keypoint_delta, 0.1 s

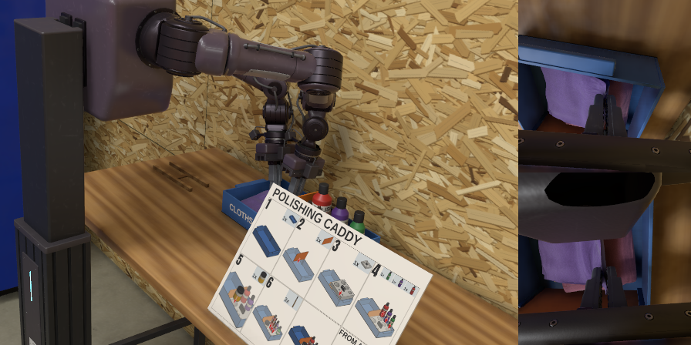R 157 781 1685, -18 98 -4, 79 17 59, 6. L 110 782 1747, 6 94 -34, 79 17 59, 3. Base. Camera 846, 3 39 92, 100 -8 0

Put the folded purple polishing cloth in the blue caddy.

R502500501495500498503502504 L503500503494500495502501500 B500500500
